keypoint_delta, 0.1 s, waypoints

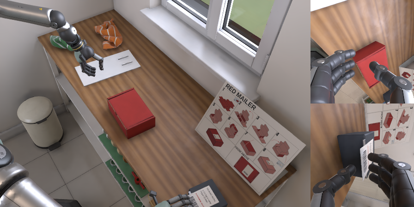R 122 1095 410, 85 34 39, 30 -94 15, 24, tips 0 -22 145, 23 19 147, 0 20 146, -23 20 147. L -290 965 1046, 41 91 -1, 91 -41 8, 27, tips 0 23 145, 23 -22 147, 0 -22 146, -23 -21 147. Base. Camera 1176, 0 76 65, 100 0 0

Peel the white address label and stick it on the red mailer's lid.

R515500508503489501497511497t500506500i500494500m500494500r500494500 L500499499502500502494503501t500501501i500500500m500499500r500500500 B500500500
